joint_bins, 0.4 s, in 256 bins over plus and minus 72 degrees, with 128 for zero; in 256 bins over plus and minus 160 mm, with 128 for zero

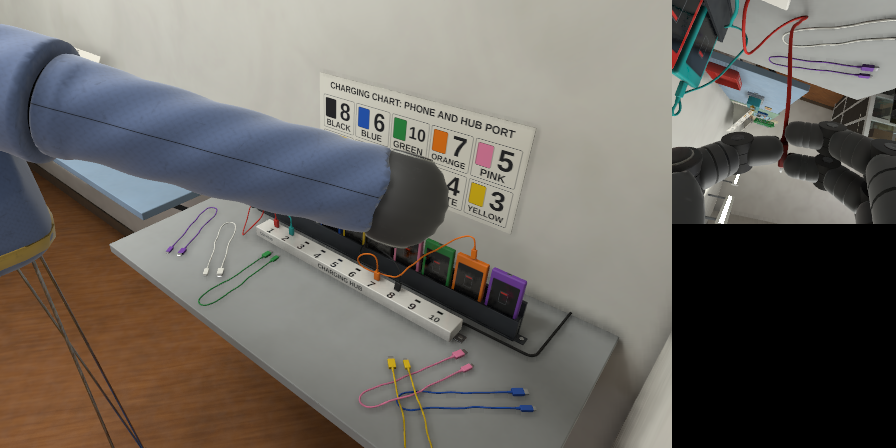R joints 69 47 -97 104 -24 27 -55, 661 19 1051, -15 90 -41, -94 -26 -22, 0, tips 0 -12 158, 15 10 159, -15 11 160. Torso joints 912. Base. Camera 39 -950 1661, 58 61 -54, 73 -69 1

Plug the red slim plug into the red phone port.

113 126 144 122 133 137 197 0 128 128 128 128 128 128 128 128 128 128 128 128 128
